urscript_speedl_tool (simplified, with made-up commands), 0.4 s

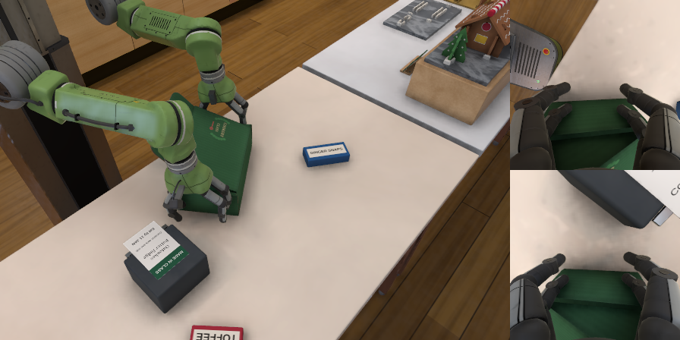R -123 704 518, 13 99 -2, -98 14 13, 85, tips 19 -51 146, 18 50 147, -18 51 147, -18 -51 147. L -85 704 807, 13 99 -2, 98 -13 -13, 72, tips 19 44 146, 18 -44 146, -18 -44 147, -18 44 146. Base. Camera 1570, -1 74 67, 100 1 0

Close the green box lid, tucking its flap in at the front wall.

right: speedl(in_tool([0.039, 0.049, -0.009, 0.00, 0.06, 0.49]), a=5)
right: rq_move(82)
right: set_thumb([0.000, 0.000, 0.000])
right: set_index([0.000, 0.000, 0.000])
right: set_middle([0.000, 0.000, 0.000])
right: set_ring([0.000, 0.000, 0.000])
left: speedl(in_tool([-0.052, 0.092, 0.013, -0.01, -0.06, 0.51]), a=5)
left: rq_move(109)
left: set_thumb([0.000, 0.000, 0.000])
left: set_index([0.000, 0.000, 0.000])
left: set_middle([0.000, 0.000, 0.000])
left: set_ring([0.000, 0.000, 0.000])
set_base([0.000, 0.000, 0.000])
